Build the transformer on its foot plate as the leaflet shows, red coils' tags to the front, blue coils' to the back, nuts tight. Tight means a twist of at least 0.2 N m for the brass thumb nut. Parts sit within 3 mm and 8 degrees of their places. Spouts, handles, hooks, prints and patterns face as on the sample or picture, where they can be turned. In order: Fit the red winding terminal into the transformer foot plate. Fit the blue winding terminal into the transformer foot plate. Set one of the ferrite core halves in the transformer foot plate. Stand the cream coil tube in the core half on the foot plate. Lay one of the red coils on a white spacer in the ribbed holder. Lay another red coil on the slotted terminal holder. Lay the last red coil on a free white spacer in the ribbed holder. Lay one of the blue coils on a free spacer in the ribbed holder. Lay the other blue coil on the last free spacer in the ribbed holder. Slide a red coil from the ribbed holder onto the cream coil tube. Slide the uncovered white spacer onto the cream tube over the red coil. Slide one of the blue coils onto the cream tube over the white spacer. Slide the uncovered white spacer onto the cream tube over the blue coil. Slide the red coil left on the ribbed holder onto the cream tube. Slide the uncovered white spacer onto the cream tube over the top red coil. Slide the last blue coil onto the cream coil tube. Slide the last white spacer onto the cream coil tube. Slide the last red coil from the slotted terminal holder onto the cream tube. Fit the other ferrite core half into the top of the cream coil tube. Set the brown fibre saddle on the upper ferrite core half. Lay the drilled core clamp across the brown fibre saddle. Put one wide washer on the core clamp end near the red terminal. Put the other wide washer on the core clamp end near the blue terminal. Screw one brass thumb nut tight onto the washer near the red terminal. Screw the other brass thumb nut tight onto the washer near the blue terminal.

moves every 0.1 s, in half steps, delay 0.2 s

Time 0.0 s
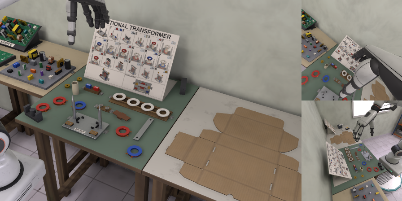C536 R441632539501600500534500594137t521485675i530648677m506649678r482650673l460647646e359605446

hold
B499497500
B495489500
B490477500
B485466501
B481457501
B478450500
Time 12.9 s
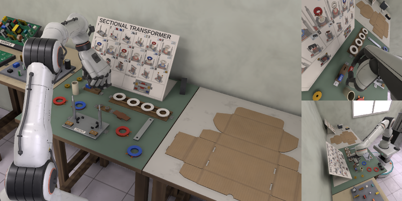C536 R443708564476596514586528458009t524545655i525587656m509563590r486559580l469559573e424617463

R476452413
R475452411
R476452413
R477450411
R477450411
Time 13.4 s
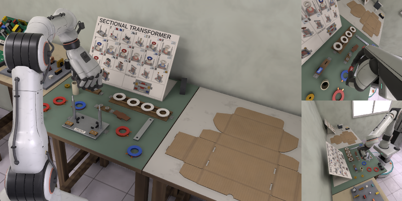C536 R436695541476596514586528458009t524545655i525587656m509564589r486560580l469559572e422604440

R475450411
R474456413
R476478413
R476508418
R486550443
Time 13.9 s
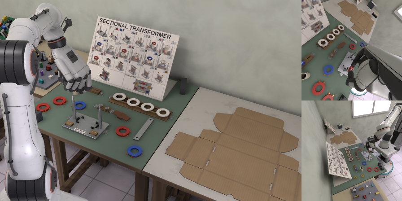C536 R429684517476596515586528458009t524545655i525587656m509564589r486560580l469559572e422599415

R493582474
R499596491
R500590496
R501570498
R503550499
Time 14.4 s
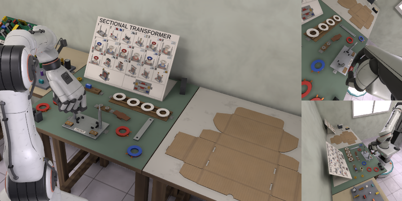C536 R426705509476596513586528458009t524545655i525587656m509564589r486560580l469559572e422599414

R503530499
R501518498
hold
hold
hold
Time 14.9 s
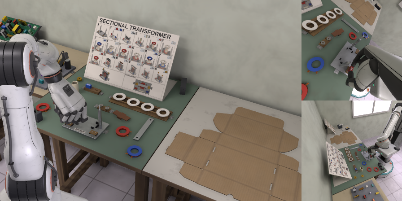C536 R427714509475596513586528458009t524545655i525587656m509564589r486560580l469559572e421599417

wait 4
R502504501498500499500
R501508503498502499500
R499510502498502499500
R500510500
R501510498t501507497i501495498r499502499
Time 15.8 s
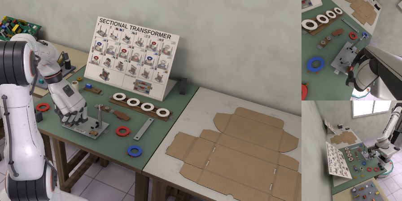C536 R427715510476596512586527457009t524545655i525587656m509564589r486560580l469559572e421599420

R501510498
hold
R501504498
hold
hold
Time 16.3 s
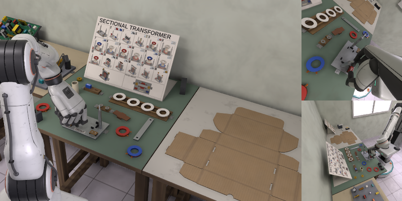C536 R426717510476596512586527457009t524545655i525587656m509564589r485561579l469559572e421599420

Rt500503499i500498500
Rt499500500i500499500
Rt500499500i500501500
Rt500498500i500502500
Rt500497500i500503500
hold
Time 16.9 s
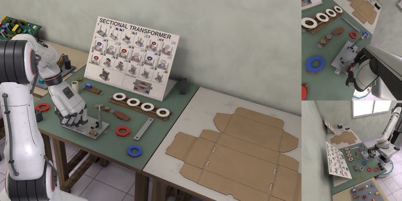C536 R426717510476596512586527457011t524544654i525587656m509564589r485561579l469559572e421599421

hold
Rm500499505r500498503l501498503
R500492500t500501500i499501500m500499508r500498505l500498505
R500484500501498503500m500499508r501497510l501496506
R500478500m500500509l500498507
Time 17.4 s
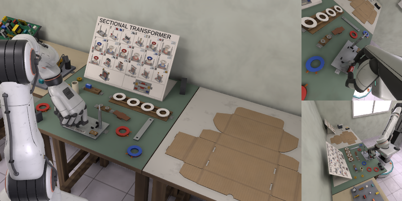C536 R426717510476596512586527457014t524541654i525590656m509563593r486559582l469558574e421599420

R500478500502498501500m500500508r500500505l501500505
R500484500501498498500t500505500i500496500m500499507r500499506l501500506
R500494500497498492500
R500500500494500487500i500495500m500500502r500499503
R497504501492500482500t500502500i500495500
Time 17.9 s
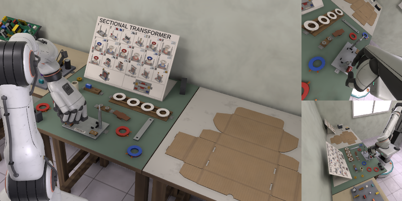C536 R426713510477597511587525458008t524546655i525588656m509561605r486557593l470555584e421599419

R498504499490500477500t500502500i501495500
R498506499488500476500t500502500i501495500
R498504499490500481500t500503500i501495500
R498504499492500486500t500504500i500495500
R501504498497500492500t500504500i500495500
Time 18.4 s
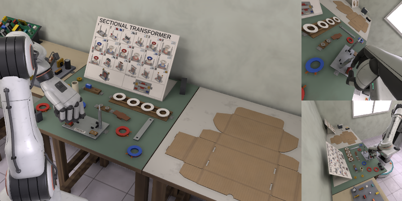C536 R427714509496600502590504457002t524549655i526582657m509562605r486557594l470555585e418601429

R503506499t500504500i500495500
R503510499t500504500i501495500
R501514498t500504500
R500518496t500504500
R500524496
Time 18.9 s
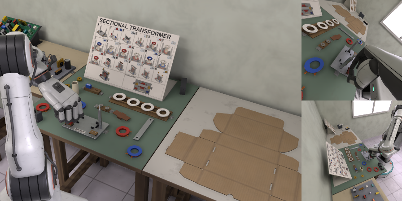C536 R427715510500600501590500457000t524555654i527574656m509562605r486557594l470555585e417602431

R501530496t500502501
R501534498t500502501
R501534498
R501534496
R501528496
R501518496
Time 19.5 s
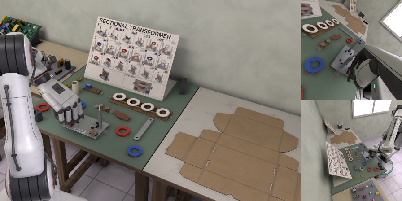C536 R427716510500600502590501457000t524557653i527574654m509562606r486557594l470555585e416602431

R501506496t500497501i499503502
R501494496t501503499i500498499m500500498r500500498l500500499
R501488498499500502500t501501499i500499500r500500499
R501488498502500505500t501496500i499505500m500500499
R503494499506500513500t500488501i498514501m500500501r500500501l500500501
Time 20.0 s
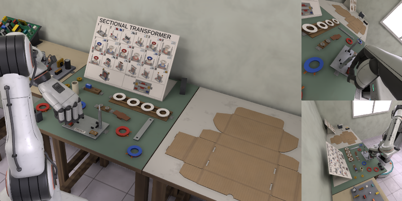C536 R427715509500600501590501457000t524556653i527574655m509562604r486557593l470555584e417602430

R503496499508500518500t500487501i498516501
R505492498510500523500
R503492497512500524500
R503494497511500521500
R503496499507500516500
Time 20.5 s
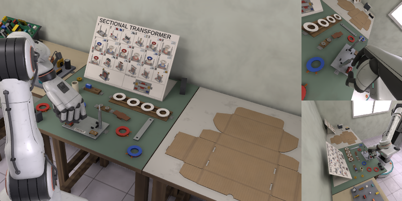C536 R426713510482598509588520458012t524543654i525591656m509562605r486557593l469555585e420600421

R503496499503500508500
R501498498501500503500
R501504498
R501516498
R501522498
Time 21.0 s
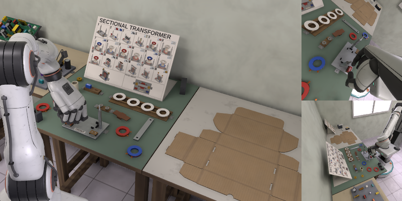C536 R426713510475596512587528459013t524542655i525591656m509562605r486557593l469555585e421599418

R501522498
R503514499
hold
R501500498
hold
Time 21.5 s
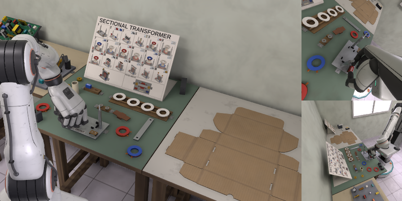C536 R426717510475596512587528459013t524542655i525591656m509562605r486557593l469555585e421599420

hold
hold
hold
R502500501
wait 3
Rt500506500i500495500
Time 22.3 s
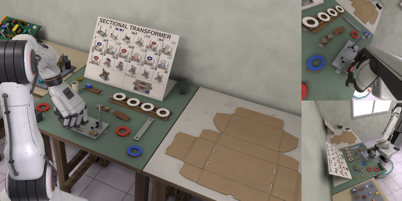C536 R426718510475596512587528458013t524542655i525591656m509562605r486557593l469555585e421599420

hold
Ri500495500
Rt500502499i500499499m500500499r500500499l501500499
Rm500500497r500501497l501501497
Rm500500496
R501498498r500501497l500501497
R501496498
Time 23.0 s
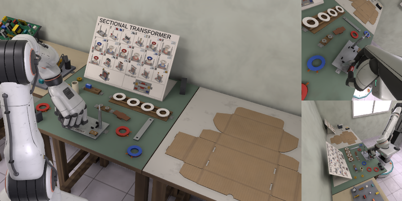C536 R426717510475596512587527459009t524545655i525589657m509562603r486557592l470556583e421599420

hold
R500496500
Rm500500499r499500499
hold
hold
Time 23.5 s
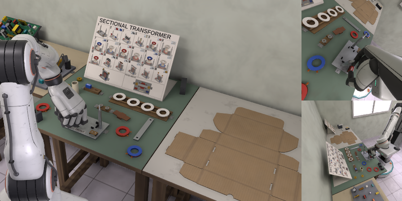C536 R426717510475596512587527458008t524546654i525589657m509562601r486558589l470557581e421599420

R501496498
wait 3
Ri500499500
Ri500499500
Rt500499500i500501500
Rt500498500i500502500
hold
Rt500498500m500500501r500500501l500500501
Rt500498500m500500503r500500503l500500502
Rm500500504
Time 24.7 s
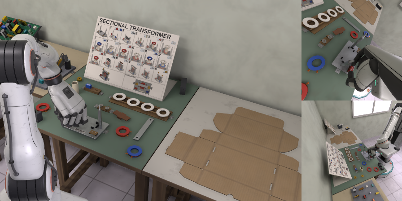C536 R426716510475596512587528458011t524544654i525591657m509562600r486558589l469557581e421599420

R502494501r500500503l501500502
R502482501t500499500m499500502l501499502
R501476498r500499502
R501478498m500500501
R501484498m500500501
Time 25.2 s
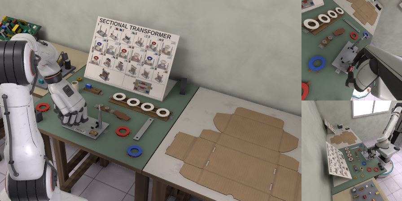C536 R426713510475596512587528458013t524543654i525591657m509562605r486557593l470556584e421599418

R501490498
R500494500
hold
hold
R503500499
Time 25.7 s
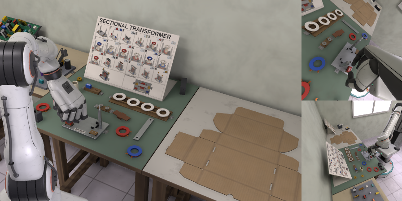C536 R426711510475596512587527458013t524542654i525591657m509562605r486557594l470555584e421599417

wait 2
R501480498
R501460498
R501434498
R501416503
R504412523499500497500
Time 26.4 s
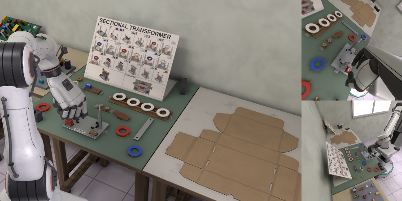C536 R426705510475596512587527458013t524542654i525591657m509562605r486557594l470555584e422599414

R505424547498500495500t500497500i499502499
R508462574494500493500
R511500592493500491500i500502500
R514524602494500489500
R515530600496500488500
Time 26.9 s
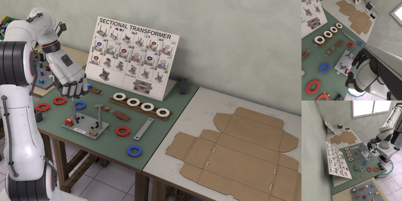C536 R428688522480597510588523458016t524540654i524593656m509562605r486557594l470555584e420601428

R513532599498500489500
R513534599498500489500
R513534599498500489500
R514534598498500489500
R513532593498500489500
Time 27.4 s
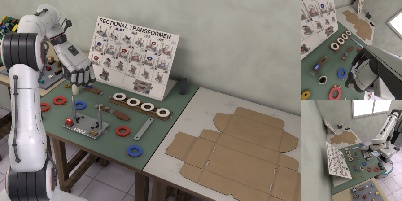C536 R432696549491600504589510456017t524540654i525594657m509562605r486557594l470555584e417614458

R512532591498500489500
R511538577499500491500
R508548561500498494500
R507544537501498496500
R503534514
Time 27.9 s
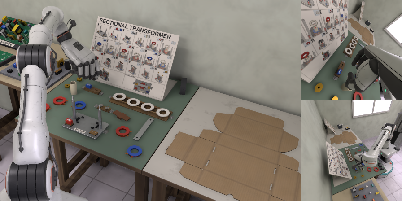C536 R436706573500600499590499456017t524540654i525594657m509562605r486557594l470555584e414637482

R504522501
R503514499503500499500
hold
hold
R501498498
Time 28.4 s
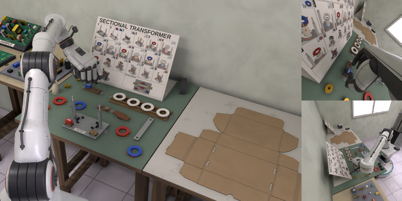C536 R437713576502600499590498456017t524540654i525594657m509562605r486557594l470555584e414640484

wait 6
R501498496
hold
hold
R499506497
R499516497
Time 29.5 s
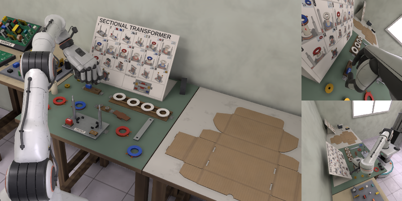C536 R437713576502600500590498456017t524540654i525594657m509562605r486557594l470555584e414640484

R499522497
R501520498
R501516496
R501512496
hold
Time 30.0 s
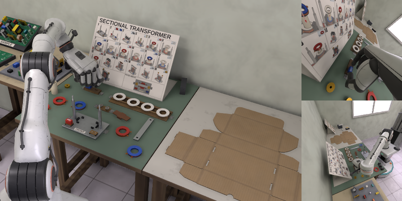C536 R436718576502600500590498456017t524540654i525594657m509562605r486557594l470555584e414641484

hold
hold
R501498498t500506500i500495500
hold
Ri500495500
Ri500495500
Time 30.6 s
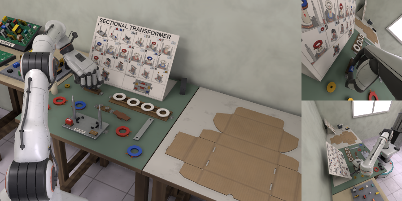C536 R436720576502600500590498456013t524542654i525591657m509562605r486557594l470555584e414641484

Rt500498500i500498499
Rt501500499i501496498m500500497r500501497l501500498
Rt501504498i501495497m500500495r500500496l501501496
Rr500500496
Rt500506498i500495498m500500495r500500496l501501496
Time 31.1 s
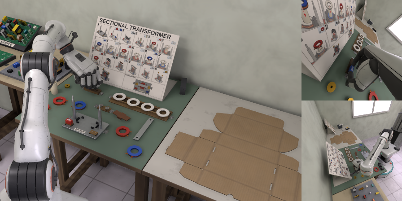C536 R436720576502600500590498456010t525544654i525587656m509562602r486557591l470556582e414641484

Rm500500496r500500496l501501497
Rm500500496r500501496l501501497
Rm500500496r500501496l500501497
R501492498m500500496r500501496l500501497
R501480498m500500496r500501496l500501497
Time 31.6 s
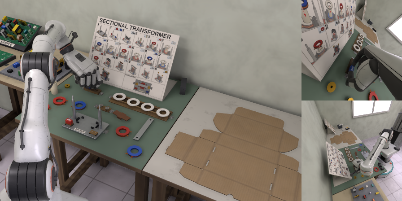C536 R436720576502600500590498456009t524545654i525587656m509562596r486558585l470558577e414641484

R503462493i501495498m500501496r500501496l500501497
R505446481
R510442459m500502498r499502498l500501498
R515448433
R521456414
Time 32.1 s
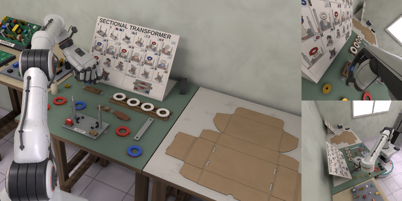C536 R437709572502600500590498456009t524545654i525587656m509563590r486559580l469559573e414634479

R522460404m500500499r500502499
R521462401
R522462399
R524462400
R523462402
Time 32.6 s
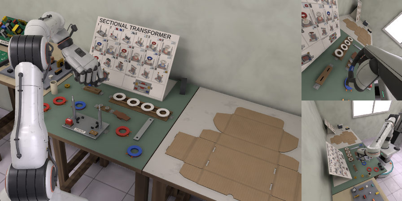C536 R442699547502600501590499456010t524545654i525587656m509564589r486561579l469560572e418612455

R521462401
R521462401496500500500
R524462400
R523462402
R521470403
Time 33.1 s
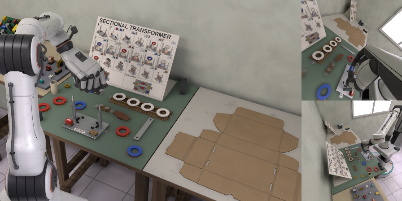C536 R448689520501600501590499457010t524545654i525587656m509564589r486561579l469560572e421601429

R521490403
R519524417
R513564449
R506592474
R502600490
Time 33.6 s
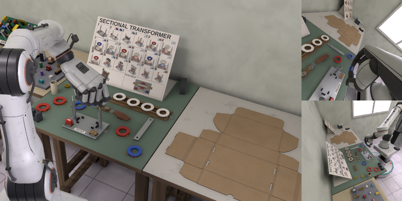C536 R453692498501600501590499457010t524545654i525587656m509564589r486561579l469560572e422599408

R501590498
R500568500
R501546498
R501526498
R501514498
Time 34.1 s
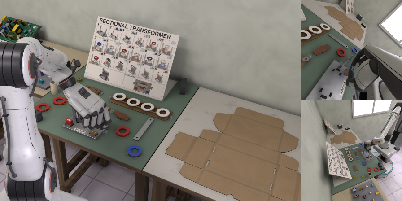C536 R453714497502600499590498457010t524545654i525587656m509564589r486561579l469560572e422599417

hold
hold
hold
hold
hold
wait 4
